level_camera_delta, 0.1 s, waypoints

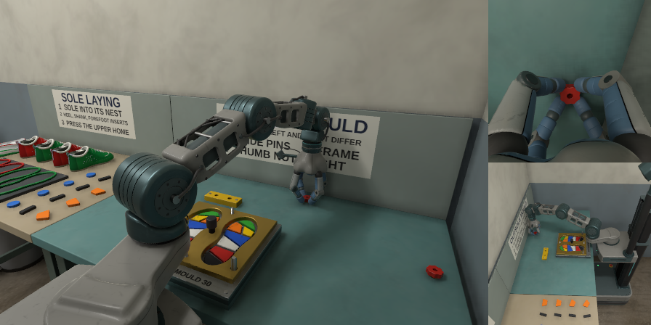R 209 433 866, 0 100 0, 92 0 39, 25, tips 0 -22 156, 22 0 157, 0 22 157, -21 0 156. Base. Camera 450, 0 34 94, 100 0 0

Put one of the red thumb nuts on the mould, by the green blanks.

R497480499500501500485t500508497i487500494m500485493r514500493 B500500500
